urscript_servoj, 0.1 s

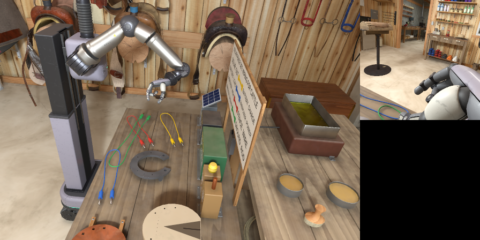R joints 133 -8 -6 84 147 101 12, 425 -292 232, -11 -72 -68, -97 -8 24, 20, tips 13 16 105, 13 61 105, 5 36 63, -8 34 55. Torso joints 786. Base. Camera 555 -1248 759, -1 84 -54, 100 6 7
servoj([2.3222, -0.1332, -0.1103, 1.4658, 2.5683, 1.7633, 0.2163])
rq_move(192)
set_thumb([0.013, 0.016, 0.105])
set_index([0.013, 0.061, 0.105])
set_middle([0.005, 0.036, 0.063])
set_ring([-0.008, 0.034, 0.055])
set_torso([0.786])
set_base([0.000, 0.000, 0.0000])

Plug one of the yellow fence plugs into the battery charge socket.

servoj([2.2458, -0.1022, -0.0309, 1.3873, 2.5757, 1.6676, 0.2251])
rq_move(212)
set_thumb([0.013, 0.021, 0.104])
set_index([0.013, 0.052, 0.104])
set_middle([0.005, 0.036, 0.062])
set_ring([-0.008, 0.034, 0.056])
